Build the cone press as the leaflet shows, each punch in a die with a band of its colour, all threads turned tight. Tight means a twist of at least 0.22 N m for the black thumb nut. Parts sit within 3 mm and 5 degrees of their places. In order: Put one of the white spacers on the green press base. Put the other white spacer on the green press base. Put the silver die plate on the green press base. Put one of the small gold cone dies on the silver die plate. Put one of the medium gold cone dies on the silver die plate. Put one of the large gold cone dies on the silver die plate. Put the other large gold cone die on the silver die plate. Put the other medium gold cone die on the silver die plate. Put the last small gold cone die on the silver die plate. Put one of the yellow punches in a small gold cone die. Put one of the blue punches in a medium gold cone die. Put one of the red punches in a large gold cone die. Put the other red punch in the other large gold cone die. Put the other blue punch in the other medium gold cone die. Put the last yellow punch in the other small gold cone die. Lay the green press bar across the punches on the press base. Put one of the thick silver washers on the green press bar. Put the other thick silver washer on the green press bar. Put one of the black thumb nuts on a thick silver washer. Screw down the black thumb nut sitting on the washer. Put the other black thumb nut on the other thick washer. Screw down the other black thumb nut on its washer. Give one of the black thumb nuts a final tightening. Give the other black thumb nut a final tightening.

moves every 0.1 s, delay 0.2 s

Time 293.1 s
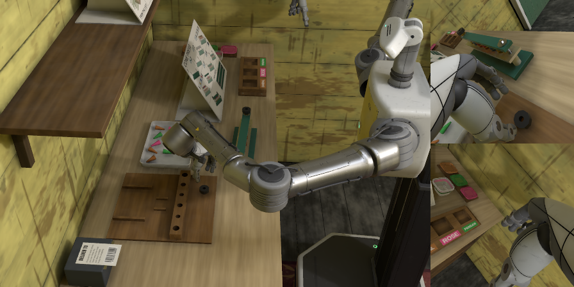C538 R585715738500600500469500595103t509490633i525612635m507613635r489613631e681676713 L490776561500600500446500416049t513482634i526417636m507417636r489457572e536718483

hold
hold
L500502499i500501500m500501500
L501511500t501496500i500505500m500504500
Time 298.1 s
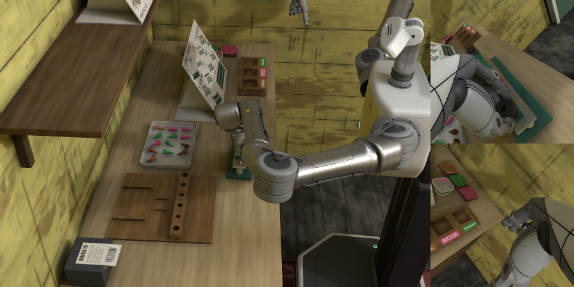C538 R585715738500600500469500595103t509490633i525612635m507613635r489613631e680676713 L521766585499600499453498411026t515473634i526431635m507431635r489453560e536709483

L501502499500556500500t500486497
L501502499499556500500t500486497e487505554
L501502499499555500500t500487497
L501502499499548500500t500486497e494490545
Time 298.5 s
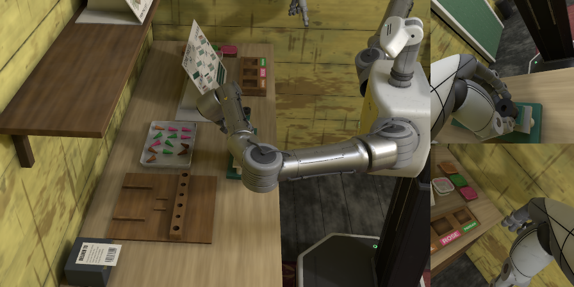C538 R585715738500600500469500595103t509490633i525612635m507613635r489613631e680676713 L521766585499600500407499463025t515472634i526431635m507431635r489453560e531714497

L501501499499539500500t500486497e498479534
L501501500499523500500t500486497e500480522
Lt500486496
Lt500486497
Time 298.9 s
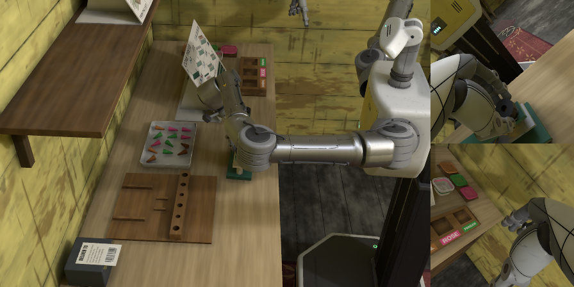C538 R585715738500600500469500595103t509490633i525612635m507613635r489613631e680677713 L521766584499600500403499525026t515472634i526431635m507431635r489453560e528711514

Lt500486497
L501502500500501501500t500490498i499506499m500505498
Lt500497499i500502499m500502499
L501502500500502500500t500501500i500499500m500499500
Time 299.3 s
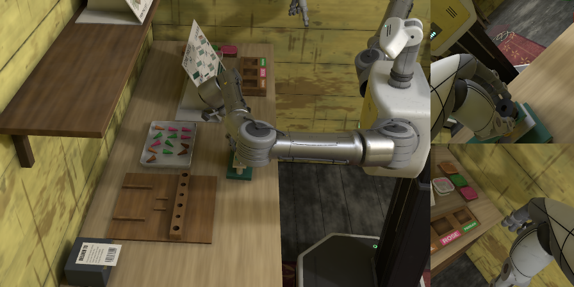C538 R585715738500600500469500595103t509490633i525612635m507613635r489613631e680676713 L521766584499600500404499528026t515472634i526431636m507431635r489453560e528708516

hold
L500501500500497500500t500501500m500499500
L500501499500484500500i500499500m500499500
L501500498501469500500t500503500i500497500m500497500
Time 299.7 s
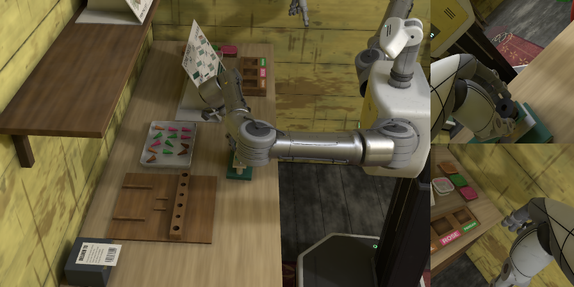C538 R585715738500600500469500595103t509490633i525612635m507613635r489613631e680676713 L521767585499600500404500529029t515474634i527429636m507429635r489453560e528708516

L501500497501455500500i500496500m500496500e504495464
L501500497501445500500t500501500i499495500m500495500r500501503
L500500497501441500500r500501505e512489448
L501500498501440500500i499499500r500501506
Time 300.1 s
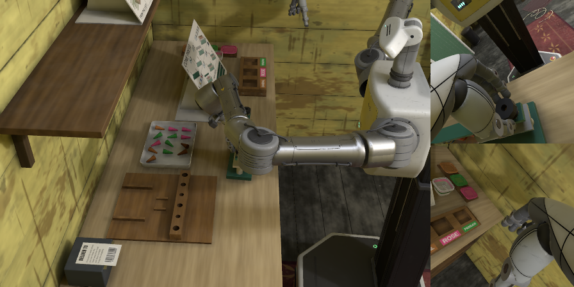C538 R585715738500600500469500595103t509490633i525612635m507613635r489613631e680676713 L521767585499600499402499479034t514476634i527425636m507426635r489453560e529708507

L501499498501440500500r500501506e519476453
L501499498502442500500r500501505
L501499498502450501500r500502504
L502500499502459501500r500502503e516463487
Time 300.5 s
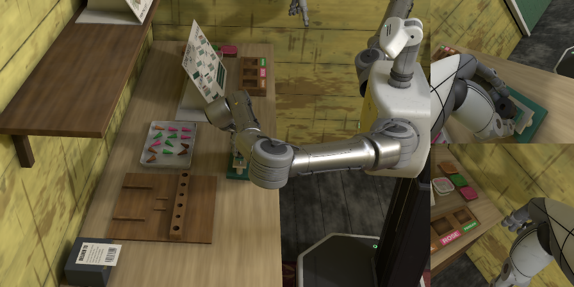C538 R585715738500600500469500595103t509490633i525612635m507613635r489613631e681676713 L521767584500600498453498412036t514476634i525423636m507423635r489455567e535701487

L502501499502464501500
L503501499501464500500e506500488
L504501499501462500500e499536483
L501501499501461501500e495546487
